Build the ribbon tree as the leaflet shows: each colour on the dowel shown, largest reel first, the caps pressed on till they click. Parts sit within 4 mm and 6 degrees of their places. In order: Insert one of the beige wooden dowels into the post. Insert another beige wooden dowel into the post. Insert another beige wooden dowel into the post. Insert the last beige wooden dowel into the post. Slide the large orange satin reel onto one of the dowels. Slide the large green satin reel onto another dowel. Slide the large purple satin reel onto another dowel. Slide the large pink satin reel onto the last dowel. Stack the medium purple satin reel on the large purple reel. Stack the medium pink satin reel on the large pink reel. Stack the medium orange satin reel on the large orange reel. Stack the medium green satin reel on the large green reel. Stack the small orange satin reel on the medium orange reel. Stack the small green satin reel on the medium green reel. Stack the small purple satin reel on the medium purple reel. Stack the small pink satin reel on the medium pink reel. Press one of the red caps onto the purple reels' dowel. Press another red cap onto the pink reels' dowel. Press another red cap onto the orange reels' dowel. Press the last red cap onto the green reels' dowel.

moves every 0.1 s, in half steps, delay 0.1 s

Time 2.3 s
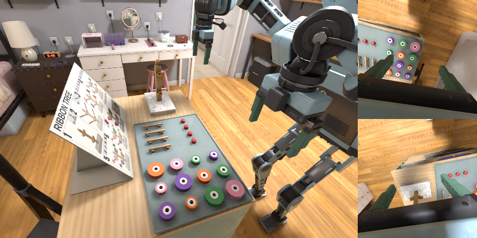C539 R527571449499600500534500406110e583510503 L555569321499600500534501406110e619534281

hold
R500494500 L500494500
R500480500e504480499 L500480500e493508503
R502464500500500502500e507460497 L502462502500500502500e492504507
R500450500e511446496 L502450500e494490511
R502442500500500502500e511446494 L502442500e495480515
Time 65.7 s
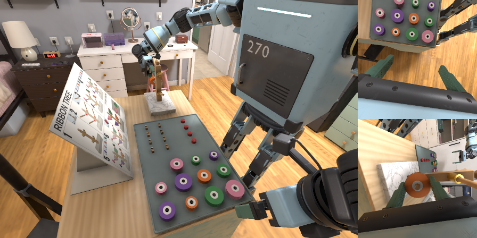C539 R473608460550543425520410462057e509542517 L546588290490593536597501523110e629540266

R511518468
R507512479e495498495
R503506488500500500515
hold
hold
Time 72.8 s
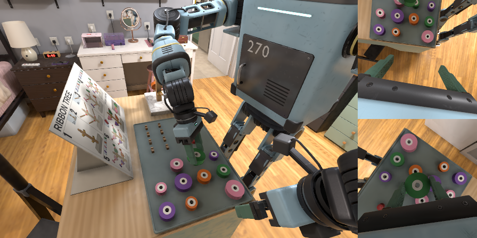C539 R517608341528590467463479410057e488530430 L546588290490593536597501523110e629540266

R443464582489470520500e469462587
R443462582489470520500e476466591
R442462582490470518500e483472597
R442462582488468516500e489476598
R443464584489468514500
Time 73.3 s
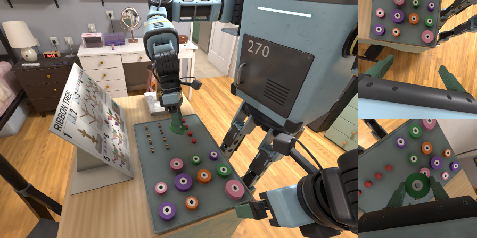C539 R502598363521591464494464407057e482522455 L546588290490593536597501523110e629540266

R443466584489468514500
R443464582489468514500
R445464584489468512500
R447466585488466510500e521494592
R447466587488466508500e527496586
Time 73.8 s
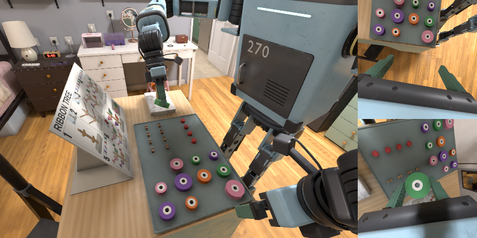C539 R487588386521589460526455415057e485520483 L546588290490593536597501523110e629540266

R448466587486466507500e530500580
R450468588486466507500
R452472590487466505500
R456468591485466505500
R458470591483466504500
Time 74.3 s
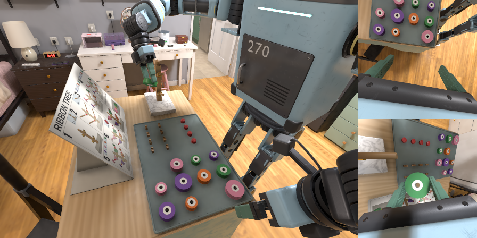C539 R473580411529585456554447434057e494521502 L546588290490593536597501523110e629540266

R462472592483466502500
R466474593484468501500
R470476594482468500500e519496527
R473478595480468500500
R477478595480468498500
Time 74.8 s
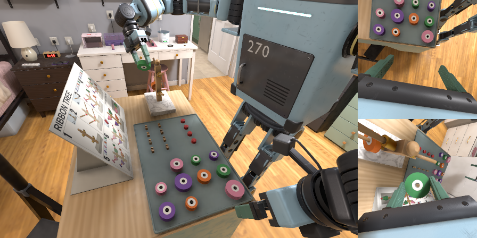C539 R464573436542577452570439463057e500522511 L546588290490593536597501523110e629540266

R483482599480470498500
R487484599480472498500
R493486597484478497500
R497490589490484498500
R499496571496492499500
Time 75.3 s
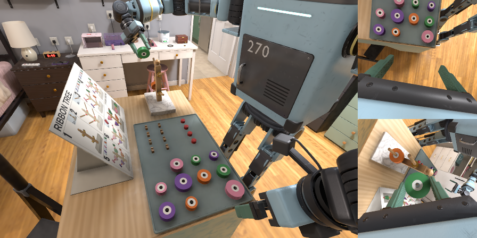C539 R461568462554569451574434489057e504523515 L546588290490593536597501523110e629540266

R502498549
R501500523
R501500506
hold
hold
R513514507
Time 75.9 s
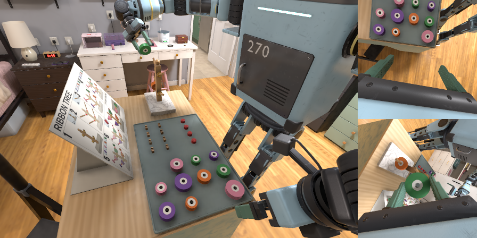C539 R461568469555569452574434490057e505523517 L546588290490593536597501523110e629540266

R528530514498500500500
R535536518
R534534515
R525526505
R515516497
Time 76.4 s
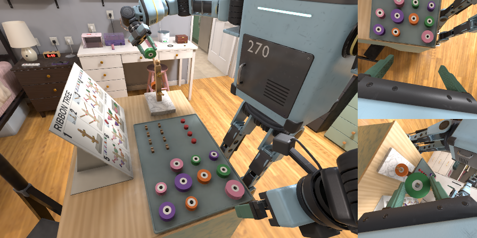C539 R468576472555568451574434491057e511524522 L546588290490593536597501523110e629540266

R508510491
R504508489
R503506488
R502504490
R501502494
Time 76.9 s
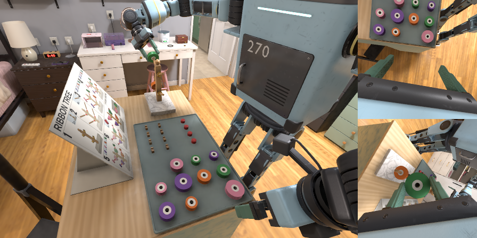C539 R470578470555568451574433490057e511525522 L546588290490593536597501523110e629540266

hold
hold
R505508485
R511516468
R515522458
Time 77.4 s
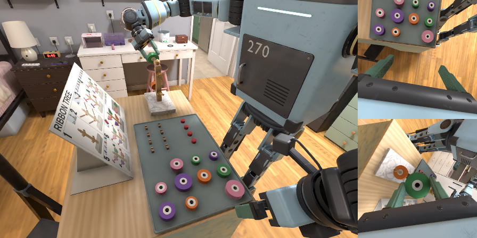C539 R471580467555568451574434491057e511525522 L546588290490593536597501523110e629540266

R513522458
R512520462e490498492
R511516468
R507510477
R504506489500500500515
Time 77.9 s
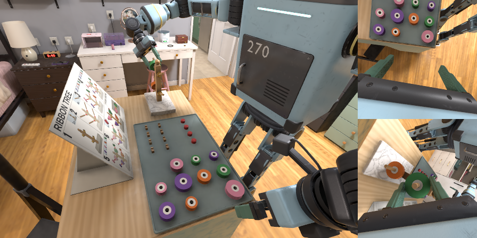C539 R475585457555568451574433491057e509525520 L546588290490593536597501523110e629540266

R501502496
hold
R500500500
R500498502 L500504500
R495490515 L497526503502496498500
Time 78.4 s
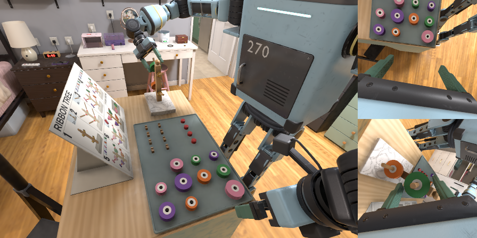C539 R475585456555568451574433491072e509525520 L546588290490593536597501523110e629540266

R489478532500498500500 L492550509505492497500
R484466548500498502500 L477568522505482495500
R480456555500498502500 L460576534506474493462
R482454553 L446570550506472491500
R484458546500500498500 L434556557500474492500
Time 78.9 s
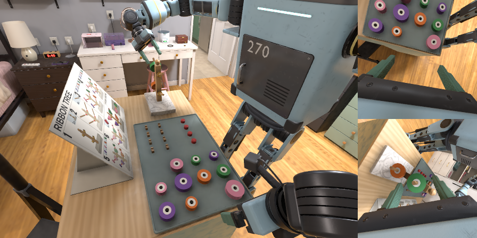C539 R471576468555568452575434492072e511524522 L538605297489591540592494539090e621550269

R489468534500502498500 L429542564493476492500
R493476525 L426532568489478494500
R497488514 L428524568483480494500
R499496504 L428520568478482495500e410518536
L431518565476486497500e412512540
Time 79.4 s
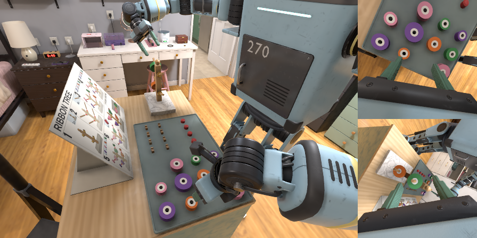C539 R469570474555568452574434491072e512523523 L519614316488596527581494558072e599559277

L438516558478490499500e419512542
L453514547485494501500e441510536
L468508534
L484502517
hold
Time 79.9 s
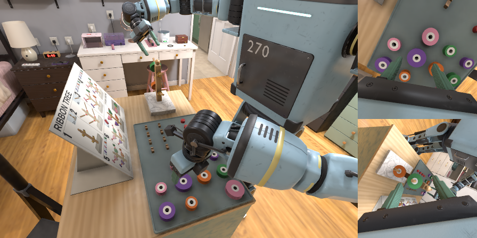C539 R469570474555568452574434491072e512523523 L508617327488598515578500562072e585561286

hold
hold
L498522500
L498544502498500500500
L498554502
L498548500
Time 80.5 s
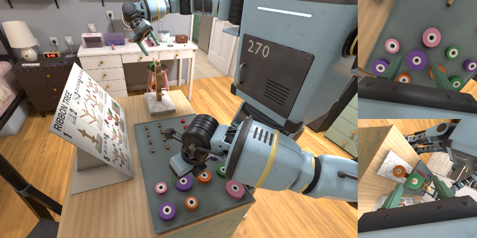C539 R469570474555568452574434491072e512523523 L507623327488598515578500562072e585564288

L500538500
L500524500
L498510500
hold
L500502500500498500500
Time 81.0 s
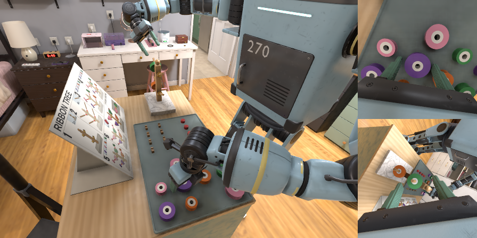C539 R469570474555568452574434491072e512523523 L507630327488598515578501562072e585566290

L502500500500498500460
L500500500500500500460
L500500498500500500460
L500500500500500500490
L500498500500500500490
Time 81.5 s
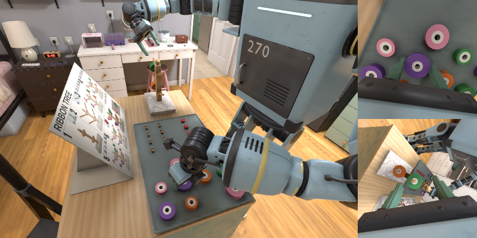C539 R469570474555568452574434491072e512523523 L507630327487598514578501563056e585567290

L502482502500500500490
L502466509502500502500
R500500500 L504462528507500508500e509490486
L508466549513500515500
L507472555520500523500
